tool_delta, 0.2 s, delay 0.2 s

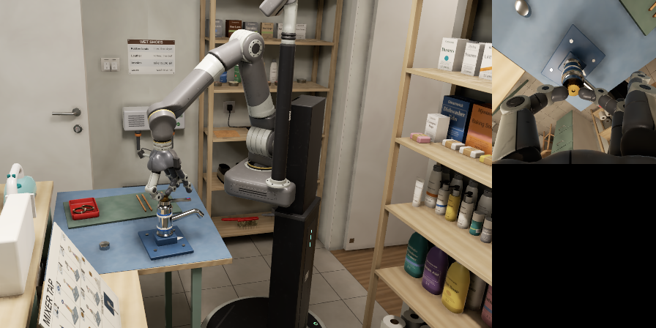R -251 649 1489, 2 100 3, 50 -3 86, 16, tips 0 -21 158, 30 107 171, 0 18 161, -30 100 175. Base. Camera 834, 2 33 94, 100 -5 0

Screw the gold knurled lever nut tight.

R500500500500499527485t500507496i500501499m500486493r500500500 B500500500
